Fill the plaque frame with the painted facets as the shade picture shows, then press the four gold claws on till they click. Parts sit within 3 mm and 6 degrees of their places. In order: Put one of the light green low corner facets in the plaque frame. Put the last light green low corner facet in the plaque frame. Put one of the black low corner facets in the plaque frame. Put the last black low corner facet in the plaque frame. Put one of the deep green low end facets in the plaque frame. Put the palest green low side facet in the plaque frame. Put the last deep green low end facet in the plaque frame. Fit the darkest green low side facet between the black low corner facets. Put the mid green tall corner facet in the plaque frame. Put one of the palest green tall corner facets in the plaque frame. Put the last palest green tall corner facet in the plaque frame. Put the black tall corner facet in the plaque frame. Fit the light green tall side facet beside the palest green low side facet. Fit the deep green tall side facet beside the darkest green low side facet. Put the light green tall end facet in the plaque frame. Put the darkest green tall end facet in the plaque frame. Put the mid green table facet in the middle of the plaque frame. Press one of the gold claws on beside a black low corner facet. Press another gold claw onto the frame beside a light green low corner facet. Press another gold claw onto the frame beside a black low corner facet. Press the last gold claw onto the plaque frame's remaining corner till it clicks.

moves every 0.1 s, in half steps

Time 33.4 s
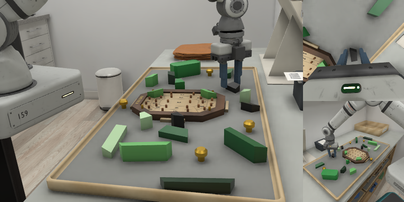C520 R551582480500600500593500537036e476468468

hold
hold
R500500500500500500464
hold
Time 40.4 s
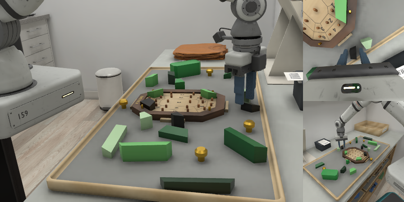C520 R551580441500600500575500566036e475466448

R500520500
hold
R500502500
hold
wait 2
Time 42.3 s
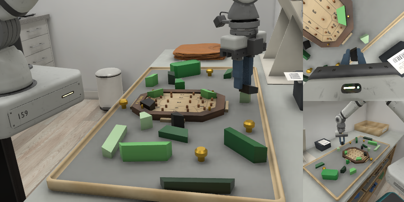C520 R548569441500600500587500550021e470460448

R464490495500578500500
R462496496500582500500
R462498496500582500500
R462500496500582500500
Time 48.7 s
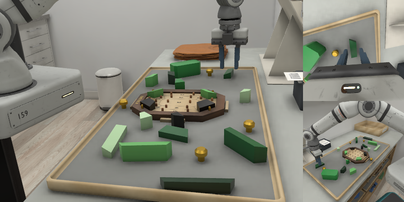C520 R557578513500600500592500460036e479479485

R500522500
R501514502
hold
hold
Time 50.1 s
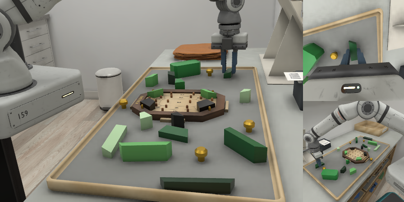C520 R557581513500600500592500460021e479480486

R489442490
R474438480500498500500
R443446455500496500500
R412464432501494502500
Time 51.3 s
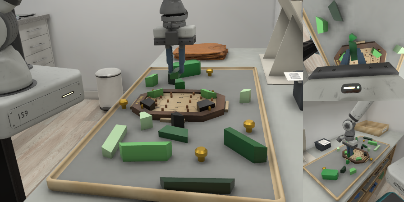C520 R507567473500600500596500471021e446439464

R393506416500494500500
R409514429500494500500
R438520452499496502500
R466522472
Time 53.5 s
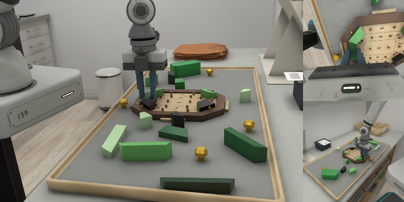C520 R489579457500600500597500475021e445438456

hold
hold
hold
R498500501
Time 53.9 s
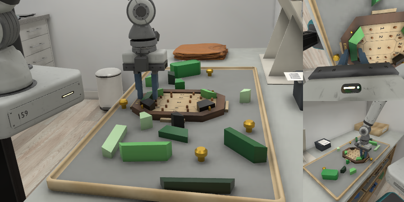C520 R489579457500600500597500475031e446438456

hold
R500500500
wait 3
R500478500500500500505
R499458498
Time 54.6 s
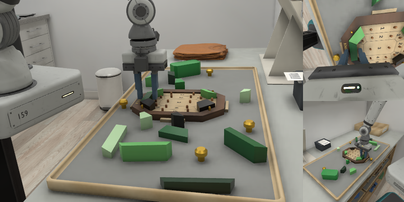C520 R489578457500600500597500475031e445437456

R495450487
R488458470500498500500
R477474436
R466486403500496500500
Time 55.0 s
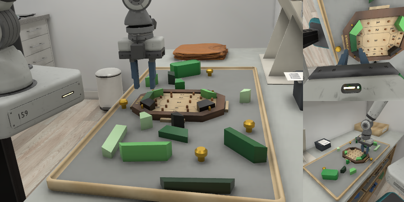C520 R487570453500600500597500476032e436433454

R458496381500496500500
R456500373500496500500
R455508369498496501500
R453514370498496501500
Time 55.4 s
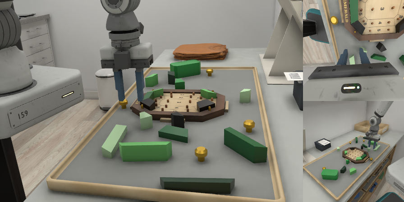C520 R480569430500600501598500478036e432432442

R456524379498496501500
R462530396498496501500
R475528428
R487520460
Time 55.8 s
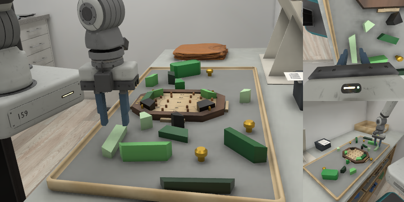C520 R472575406500600501598500481036e433435431

R496510485
R498504494
hold
hold
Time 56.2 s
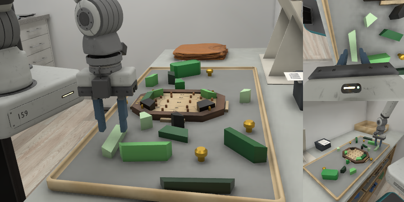C520 R471576404500600500598500481036e433436429

hold
R500514500
R500526500
R500532500
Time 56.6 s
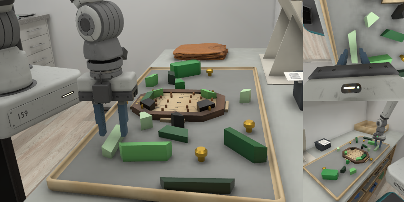C520 R471579404500600500598500481036e435437428

R500526500
hold
R500504500
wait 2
R500500500500500500464
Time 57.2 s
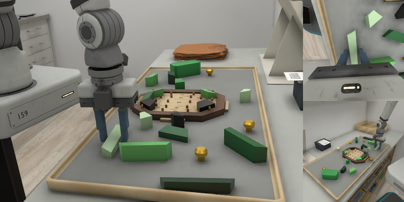C520 R471582404500600500598500481036e438439426

hold
hold
hold
hold
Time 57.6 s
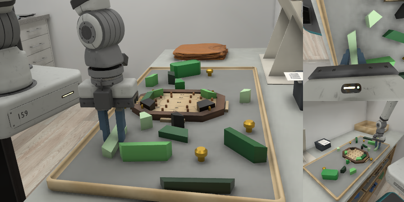C520 R471582404500600500598500481022e438439426

hold
R500490500
R500472500
R503450505500496500500
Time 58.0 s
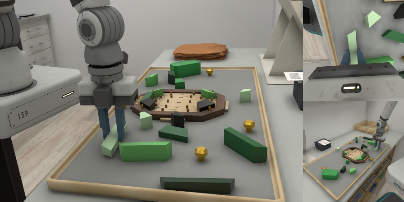C520 R471580404500600500598500481021e436438427

R510436516500490500500
R526438537500474500500
R544454565500456500500
R561474590500440500500
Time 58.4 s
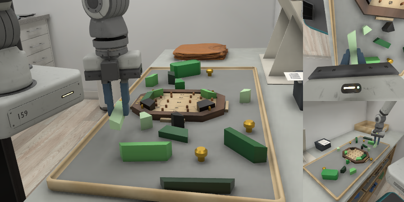C520 R476568411500600500600500498021e430433436

R570490600500432500500
R573498603502428499500
R573502603502428499500
R573500605502428499500
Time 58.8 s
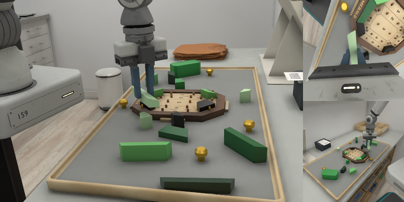C520 R489567431500600499590500544021e436433445

R573500605502428499500
R573500605502428499500
R571502603502428499500
R568506600502432499500
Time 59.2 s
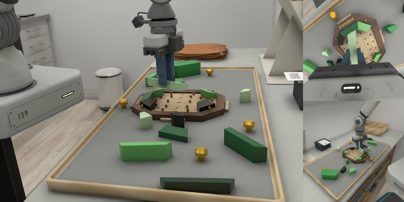C520 R502567449500600500562500578021e444437454

R563512591500438500500
R549518570500452500500
R530522544502470499500
R513520519502486499500
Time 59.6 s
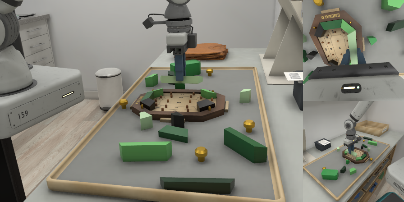C520 R513570467500600500527501596021e451442461

R506514507
R502508501
hold
hold
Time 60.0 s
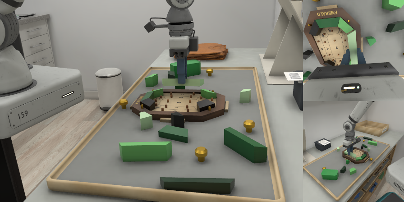C520 R514572467500600500525500597021e453443461

hold
hold
R500510500
R501520498
R500524494
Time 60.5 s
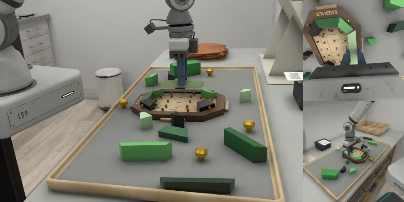C520 R514574467500600500525500597021e454444462

R500520492
R497516495
R498516499
R500514500
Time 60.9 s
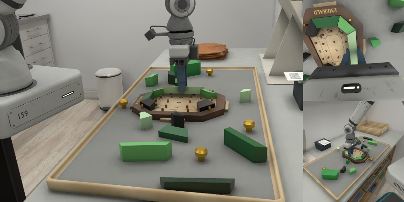C520 R514577466500600500525500597021e457446461

R500510500
R501506502
hold
hold
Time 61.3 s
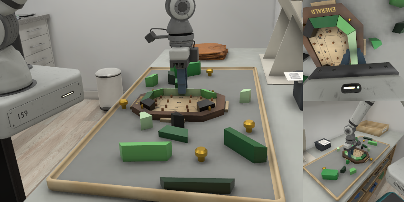C520 R514579466500600500525500597021e457446461

R500502500
hold
R500502500500500500510
hold
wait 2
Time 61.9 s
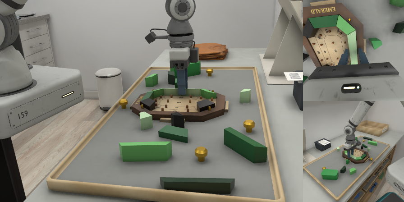C520 R514579466500600500525500597031e458447461

hold
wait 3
R500486500500500500505
R500472500
R498458494500508500500
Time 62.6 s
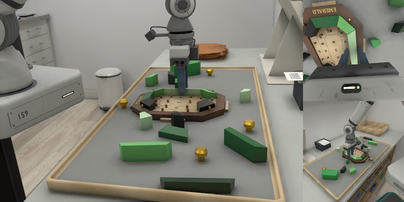C520 R514578466500600500525500597031e456445461

R497456488500520500500
R495464472500544500500
R491476459500566500500
R489488449500582500500
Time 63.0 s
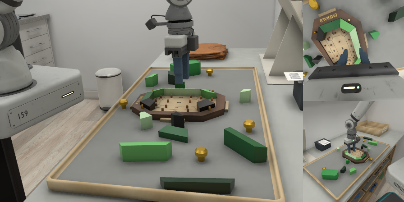C520 R513570463500600500544500590036e451441458

R490496447500588500500
R490500447500590500500
R490500447500588500500
R490498447500588500500
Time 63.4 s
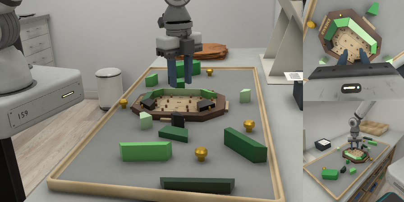C520 R511569451500600500591500542036e450441453

R490498447500588500500
R490500447500590500500
R488500445500590500500
R488500445500590500500
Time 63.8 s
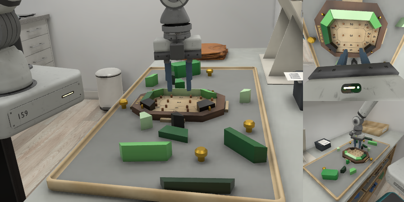C520 R509569440500600500598500481036e448440448

R490500447500588500500
R490500447501588502500
R490500447499588502500
R490500445498590501500
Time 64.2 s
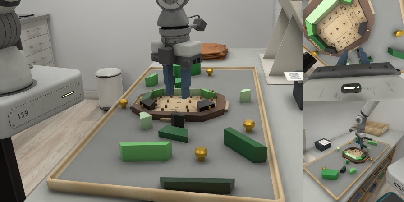C520 R508569431500600501574500433036e448440443

R490500447500590500500
R488500447500590500500
R488500447500588500500
R488502447500588500500
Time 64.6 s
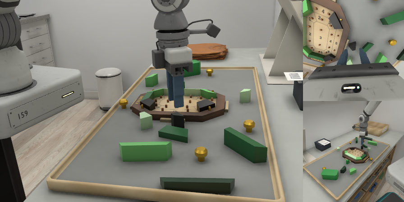C520 R505569419500600500514500401036e447441438

R490506447500588500500
R491510451500582500500
R493514456500570500500
R494512470500548500500
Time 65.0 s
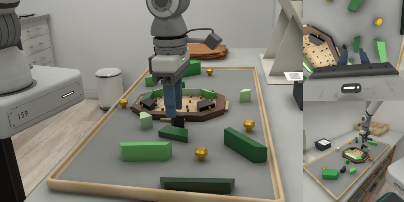C520 R504571409500600500459501409036e447442433

R496508485498528501500
R498504494498512501500
hold
hold
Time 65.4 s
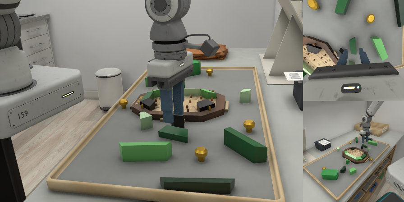C520 R503572406500600500447500415036e448443431

hold
hold
R501514502
R502530499
R502542499
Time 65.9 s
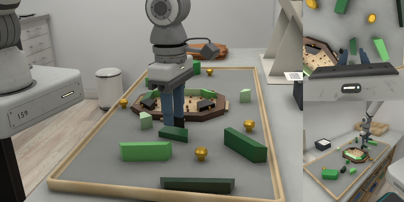C520 R504575407500600500447500415036e450445431

R502540499
R500532500
R500520500
R500510500
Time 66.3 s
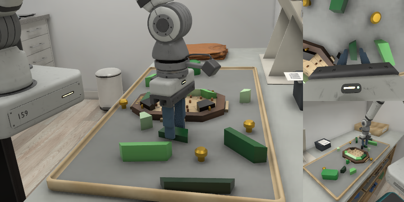C520 R504582406500600500447500415036e453448429

hold
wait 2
R498500501500500500464
hold
hold
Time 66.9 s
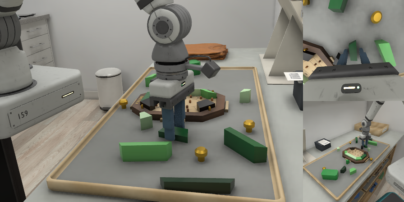C520 R504582407500600500447500415034e454448429

R500498500
hold
hold
R500490500
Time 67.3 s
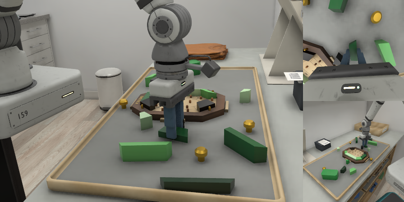C520 R504582407500600500447500415021e454448429

R500472500
R503450503500496500500
R506434509500488500500
R516436523500470500500
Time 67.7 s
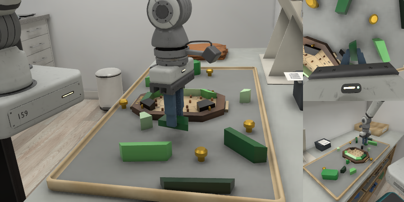C520 R504574407500600500450500413021e449444431

R530452542500444500500
R540474558500424500500
R545490563500416500500
R546498564500414500500
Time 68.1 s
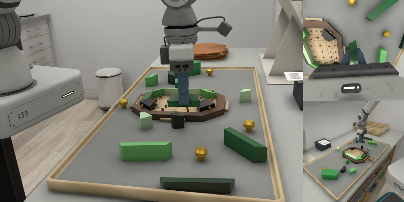C520 R510567416500600500487500401021e449442438

R548500564500412500500
R546500566500410500500
R548500564500412500500
R546500564500412500500
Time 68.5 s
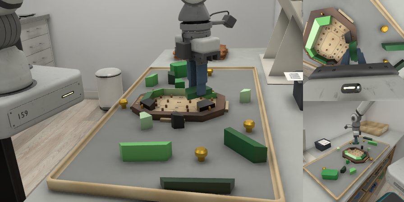C520 R520567430500600499553499415021e454444444

R546500564502412499500
R545502561502416499500
R541510555500424500500
R532518543500440500500
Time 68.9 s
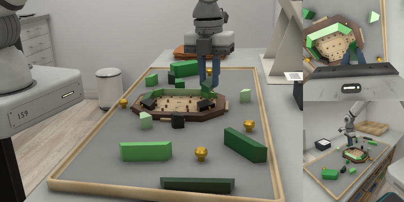C520 R528567441500600500588500453021e459448449

R518524528500462500500
R509520512502482499500
R503514503
R501506502
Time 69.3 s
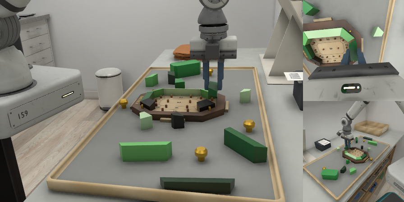C520 R532572446500600501597500475021e463451451

R498502501
hold
hold
R499512498
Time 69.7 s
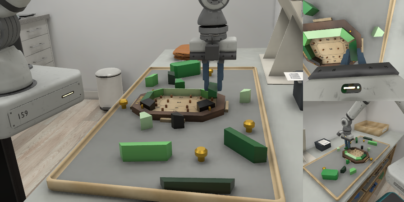C520 R532572446500600501597500475021e463451451

R498522499
R496526501
R494520502
R494516502
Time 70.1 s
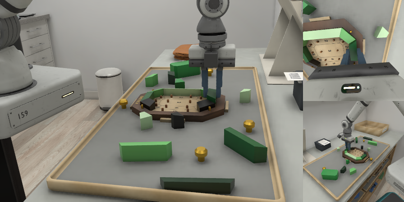C520 R531577447500600501597501475021e465453451

R498514501
R500514500
R500510500
R500506500
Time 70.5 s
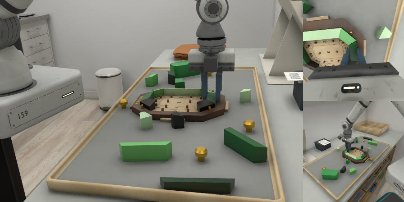C520 R531579447500600501597500475021e466454451

hold
hold
R500502500498500501510
hold
hold
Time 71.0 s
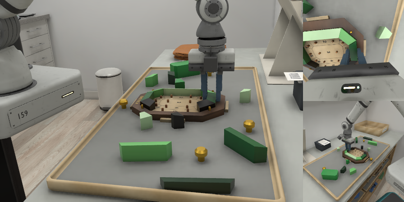C520 R531579447500600500597500475027e466454451

hold
hold
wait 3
R498488501500500500505
R498474501
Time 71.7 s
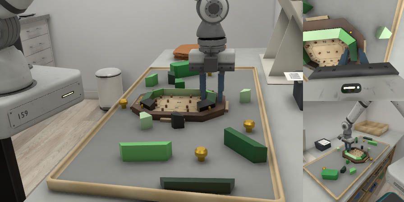C520 R531579447499600500597501475034e466454451

R498458494499508498500
R496454486499522498500
R492460469502546499500
R488474454502570499500
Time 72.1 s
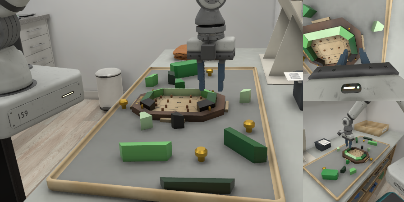C520 R530572445500600500594500466036e461450450

R485488442500586500500
R484496440500592500500
R482498441501592502500
R484500438500594500500
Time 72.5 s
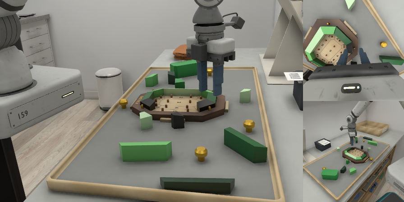C520 R527569434501600500559500419036e459448444

R484500438500594500500
R482500441500594500500
R482498441500594500500
R484498440500594500500
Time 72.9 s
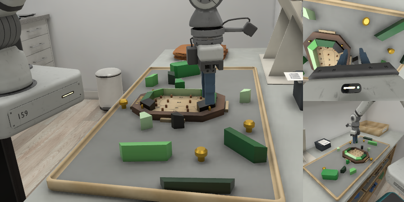C520 R524569421500600500498500400036e457448438

R484500440500594500500
R484500438500594500500
R482500439500592500500
R482500439500592500500
